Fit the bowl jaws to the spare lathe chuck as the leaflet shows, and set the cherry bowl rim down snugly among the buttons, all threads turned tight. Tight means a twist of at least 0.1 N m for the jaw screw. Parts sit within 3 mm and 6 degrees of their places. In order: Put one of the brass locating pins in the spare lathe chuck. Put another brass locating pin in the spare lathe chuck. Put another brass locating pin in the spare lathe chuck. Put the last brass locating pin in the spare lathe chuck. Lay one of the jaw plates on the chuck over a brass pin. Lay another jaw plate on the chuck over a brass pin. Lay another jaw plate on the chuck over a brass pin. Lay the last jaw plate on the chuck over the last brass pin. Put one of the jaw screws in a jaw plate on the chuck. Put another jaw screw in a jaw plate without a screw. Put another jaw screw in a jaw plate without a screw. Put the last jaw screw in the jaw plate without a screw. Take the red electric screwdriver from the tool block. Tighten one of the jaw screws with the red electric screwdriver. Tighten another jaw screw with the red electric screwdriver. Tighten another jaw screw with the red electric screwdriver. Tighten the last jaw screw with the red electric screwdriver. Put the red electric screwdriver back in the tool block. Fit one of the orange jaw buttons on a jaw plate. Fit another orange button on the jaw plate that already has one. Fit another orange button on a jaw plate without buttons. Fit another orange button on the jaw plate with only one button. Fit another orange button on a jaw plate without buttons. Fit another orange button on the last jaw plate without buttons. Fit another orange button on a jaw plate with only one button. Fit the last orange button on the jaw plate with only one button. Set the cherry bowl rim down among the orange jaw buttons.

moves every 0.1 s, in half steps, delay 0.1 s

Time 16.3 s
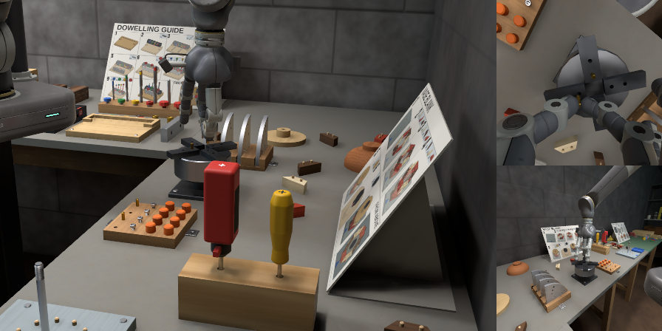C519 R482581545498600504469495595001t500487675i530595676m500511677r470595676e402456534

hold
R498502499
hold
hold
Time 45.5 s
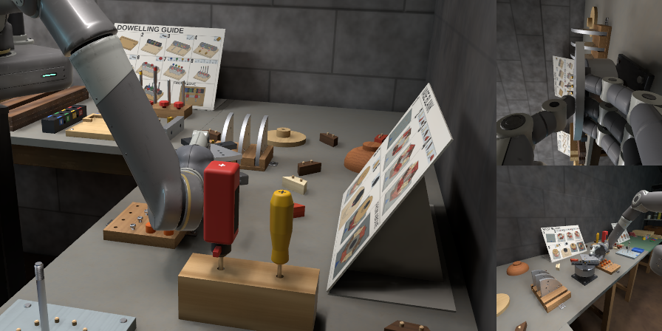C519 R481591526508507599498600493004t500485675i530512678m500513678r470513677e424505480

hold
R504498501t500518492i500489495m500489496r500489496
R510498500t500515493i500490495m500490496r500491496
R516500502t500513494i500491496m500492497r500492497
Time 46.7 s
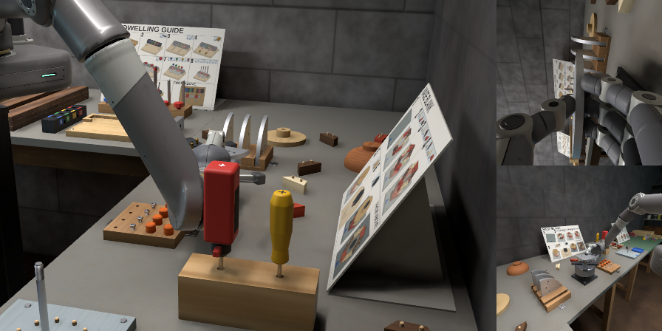C519 R489591527508508599498600493006t500485675i530509677m500513678r470513677e428509483

R510500507t500509497i500499500m500494498
R504500505i500501500m500493498
Rt500508497
Ri500499500r500497499
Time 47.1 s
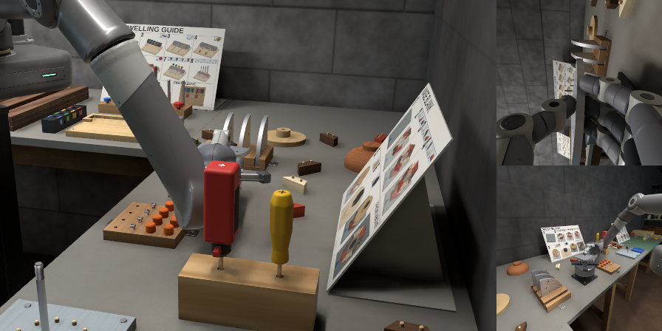C519 R491591528508507599498600493006t500485675i530509676m500514678r470512677e428509484

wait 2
R499500502500498500500
R500500500500496500500t500506498m500495499r500498500
Rt500502500m500498500r500499500
Rt500499500i500501500m500501500r500501500
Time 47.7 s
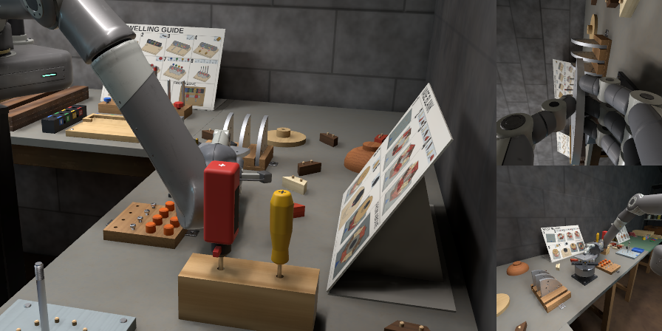C519 R491591528506508600499600493006t500485676i530509677m500514679r470513677e428510484

Rt500498500i500503500m500502500r500502500
Rt500497499i500504500m500504499r500503499
Rt500496499i500505500m500505499r500504499
Rt500494500i500509501m500507500r500507500
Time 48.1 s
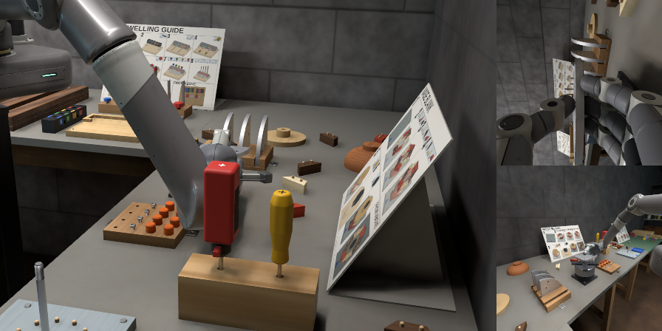C519 R491591528506507600499600493010t500483676i530511677m500515678r470515677e429510484

Ri500508501m500505500r500505501
Ri500506501m500502500
hold
R498498499i500502500
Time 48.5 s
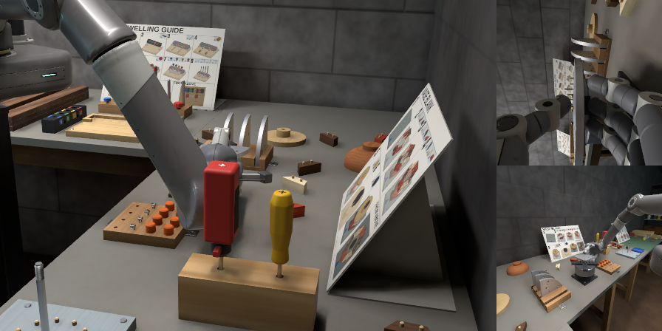C519 R491591528506507600498600493021t500477676i530519678m500521678r470521677e429510484

R497498490500502500500
R494498478500506500500
R491496464500510500500
R490492456498512499500
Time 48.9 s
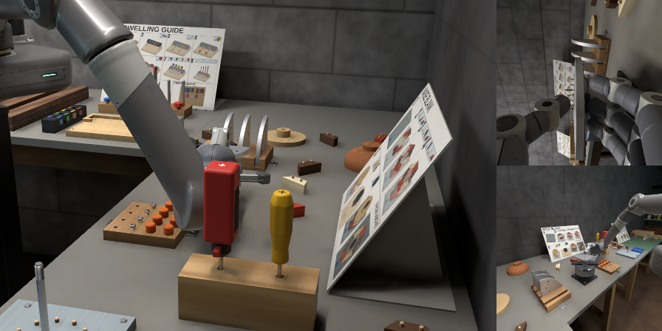C519 R490591525509507599498600493021t500477676i530521678m500521678r470521678e426509482

R490484456495514497500
R492474463490512493500t500502500i500498500m500498500r500498500
R496454485482508484500t500503499i500499500m500499500r500499500
R500438510473502476500t500502500i500498500m500498500r500498500
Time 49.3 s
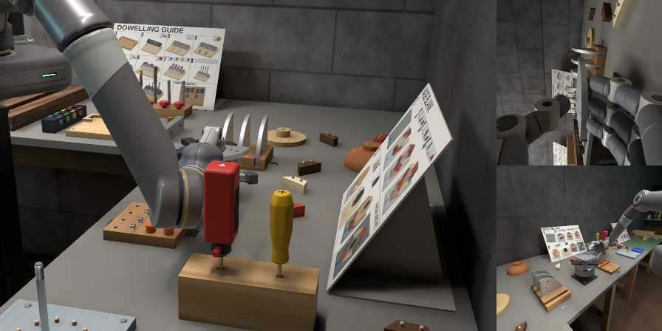C519 R488586516519512597502599487020t500477676i530520678m500520678r470520678e420498479

R503438541466496468500t500503499i500499500r500499500
R504446567462492463500t500500501
R503462586461488465500
R499474598461484465500t500499500e496404574
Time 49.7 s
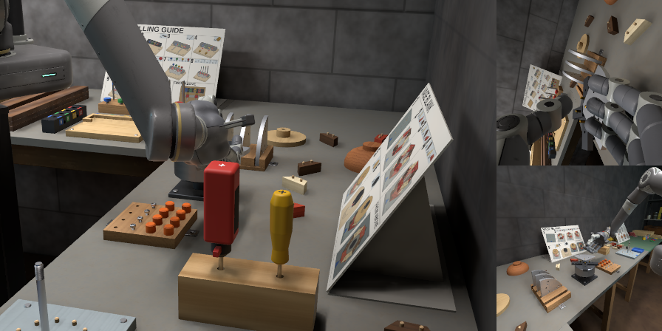C519 R489574527522532592527589462017t500479676i530519678m500519678r470519678e417472490

R498486602463480466500
R497496604463478466500
R496502603464474467500
R493508603463472469500
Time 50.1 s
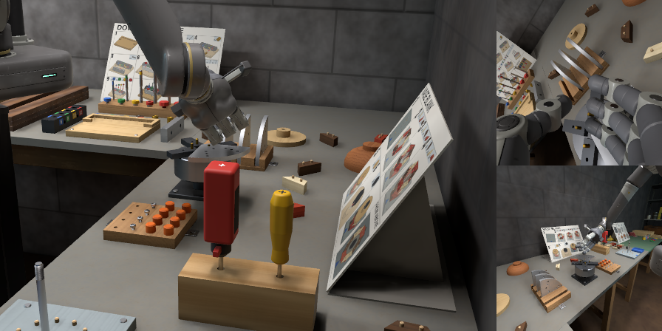C519 R488573550520552583556564447017t500479676i530519678m500519678r470519678e417457505

R494512604463470469500
R496514603465468470500
R498516602466466468500
R500520603466466468500
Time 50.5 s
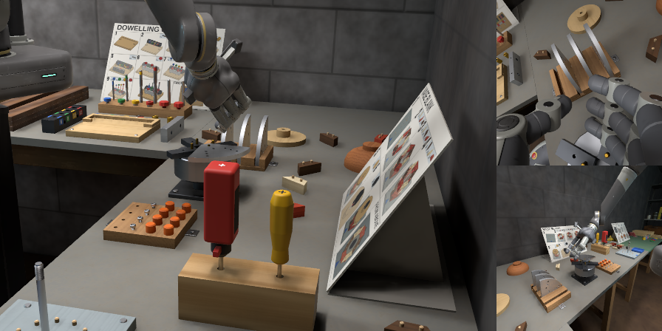C519 R487576573516569571580533450017t500479676i530519678m500519678r470519678e418449520

R500522603465466470500
R501524599468468472500
R501526582473476476500
R499530563478484482500
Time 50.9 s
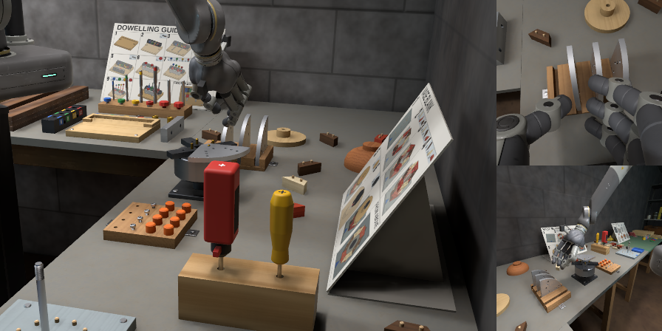C519 R487582595516581557595503469017t500479676i530519678m500519678r470519678e422447534

R499526539487490488500
R502520518495496494500
R501512506497500498500
hold
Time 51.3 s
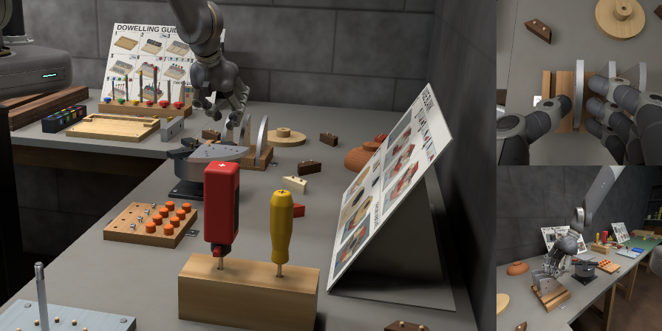C519 R488587602519584550597493476017t500479676i530519678m500519678r470519678e425449538

R499500502
hold
hold
R500510503
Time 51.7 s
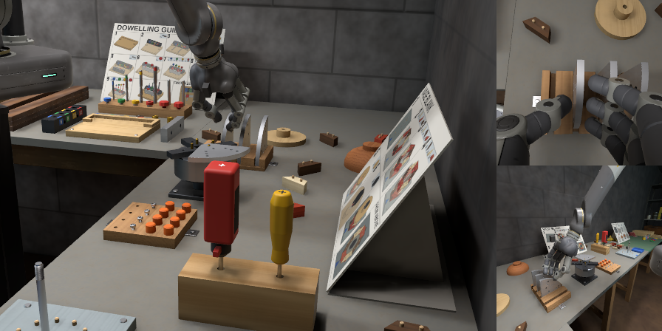C519 R488588602519585550597493475017t500479676i530519678m500519678r470519678e425449538

R501518506
R504524505
R504526505
R501520506
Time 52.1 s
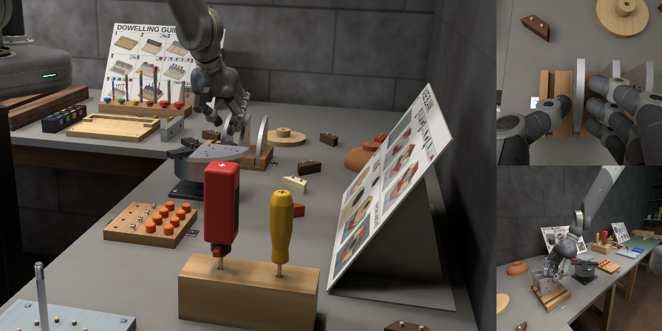C519 R488591603519585550597493475017t500479676i530519678m500519678r470519678e428452537

R500512503t500503500i500497500m500496500r500497500
Rt500504500i500496500r500496500
R499502502i500496500m500496500
Rt500504500i500496500m500495500r500496500
